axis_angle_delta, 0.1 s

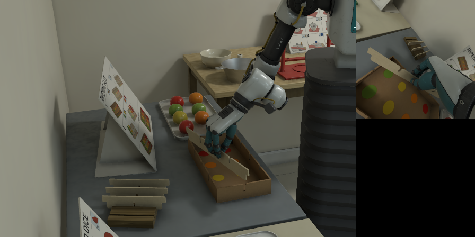R 317 -401 103, -3 -12 -99, 62 -78 8, 0, tips 15 39 125, 24 53 126, 7 55 125, -10 42 56, -22 42 51. Base. Camera 1474 -228 749, -88 -22 -42, -22 97 -5

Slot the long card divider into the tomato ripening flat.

position: -3.4 1.6 -0.3; rotation: -0.05 0.02 -1.00 8.5; thumb: 0.2 1.3 -0.5; index: -0.2 -0.8 -0.3; middle: -0.1 -0.5 -0.2; ring: 0.0 0.0 0.0; little: 0.0 0.0 0.0
base: 0.0 0.0 0.0
